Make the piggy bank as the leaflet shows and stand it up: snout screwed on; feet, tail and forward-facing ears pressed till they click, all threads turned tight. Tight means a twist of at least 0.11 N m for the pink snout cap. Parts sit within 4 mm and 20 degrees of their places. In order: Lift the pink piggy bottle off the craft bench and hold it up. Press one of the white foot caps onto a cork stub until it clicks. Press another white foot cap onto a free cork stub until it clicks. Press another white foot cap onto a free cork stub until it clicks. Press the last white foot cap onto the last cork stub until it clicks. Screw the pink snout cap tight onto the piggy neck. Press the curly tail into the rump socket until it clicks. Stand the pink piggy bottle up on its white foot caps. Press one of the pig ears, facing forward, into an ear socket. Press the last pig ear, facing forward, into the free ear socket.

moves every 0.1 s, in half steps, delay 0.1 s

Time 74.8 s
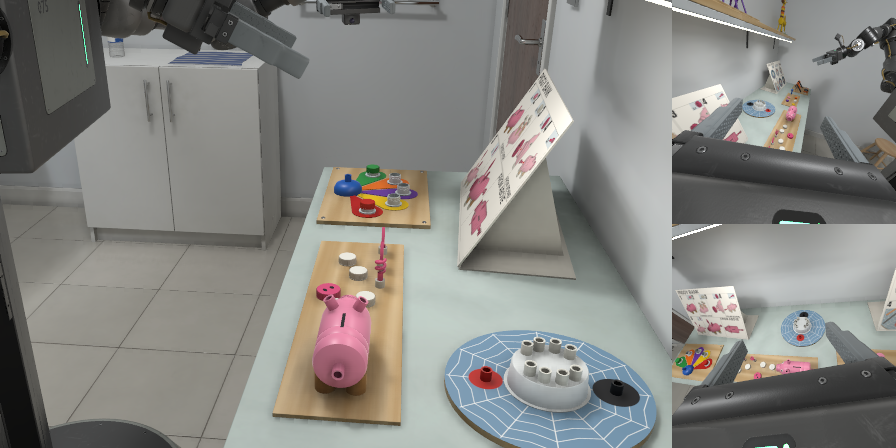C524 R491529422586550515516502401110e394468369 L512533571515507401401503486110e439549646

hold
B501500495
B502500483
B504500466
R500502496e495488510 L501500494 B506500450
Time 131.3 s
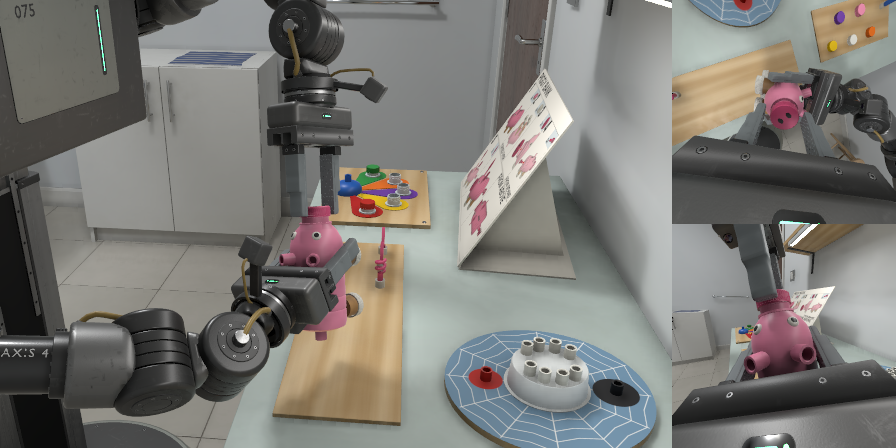C524 R499591441547483586583477450065e402584367 L495580439505593464448471420050e496500524

L500500500494398539500
L500500500496400538500
L500500500496404538500
L497500499496424531500e503514498
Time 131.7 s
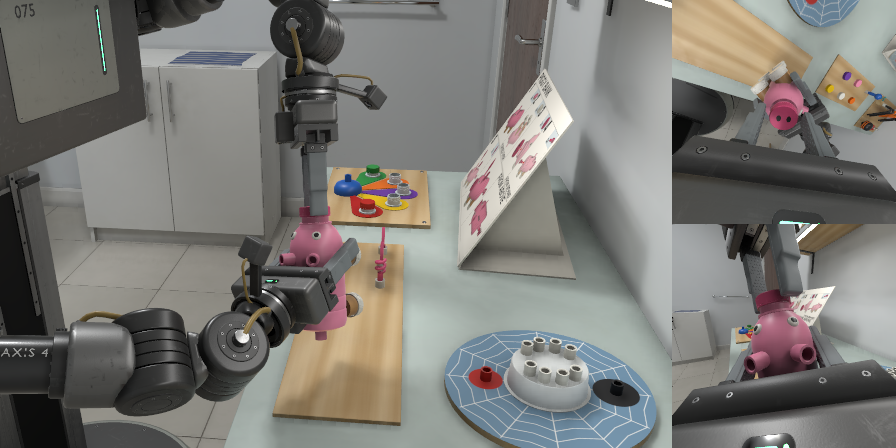C524 R499591441547483586583477450065e402584367 L495580439505593464523464410050e498506525

L500500500497446521460
L500498500499470510460
L500500500499490503460
L499498498501510497463
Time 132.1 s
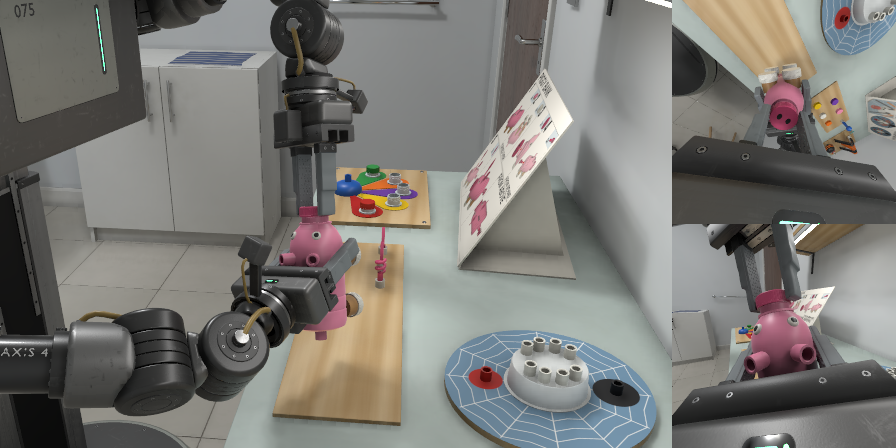C524 R499590441547482586583476450065e402584367 L495580439505593464557468424037e499509524

L500500500502524492500
L498500501503546482500
L498500501502568473500
L500500500503586467500
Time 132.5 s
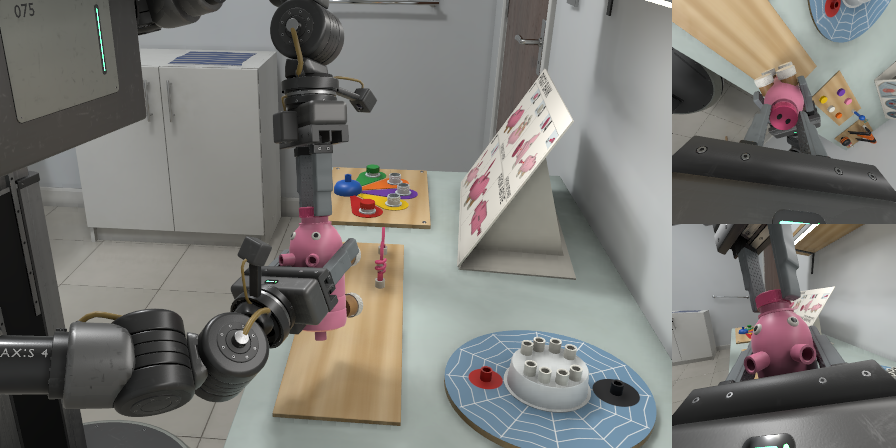C524 R499591441547482586583476450065e402584367 L495580439505593464534465413037e499508524

L500500500505596463500
L497500499504598462500
L498500501505602459500e489470498
R500498500501500502500 L498500501503602460500
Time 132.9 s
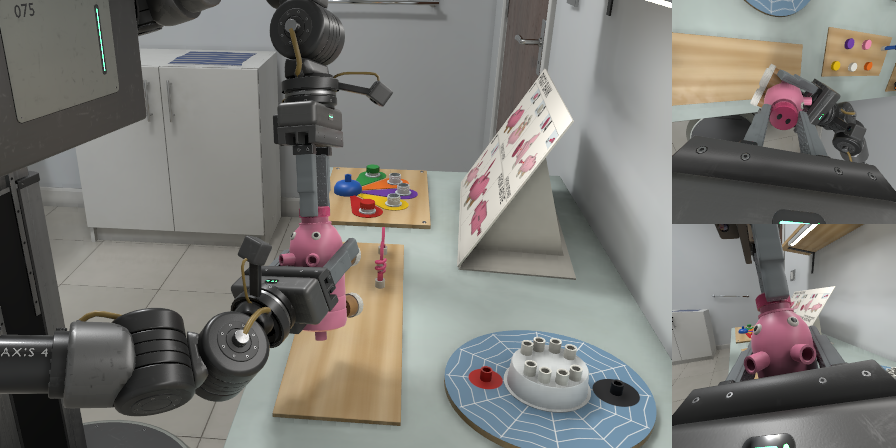C524 R499591441547483586583476450065e402583367 L495580439505593464461469413037e497503524

L500500500504602462500
L500500500506604461500e485468495
L500502500505602459500
L500502500503600460500
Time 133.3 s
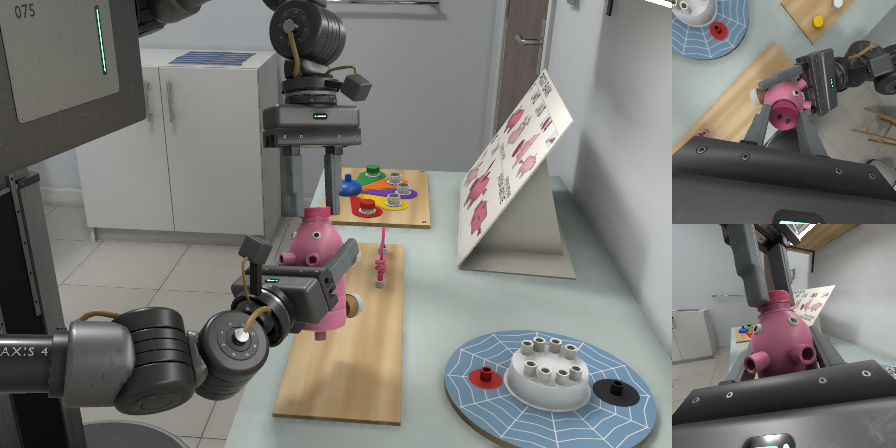C524 R499591442548483586583477450065e402583367 L495580439505593464407491465037e494497523

L501502502504600462500
L501502502506602461500
L501502502506602461500e480470491
L500502500506602461500
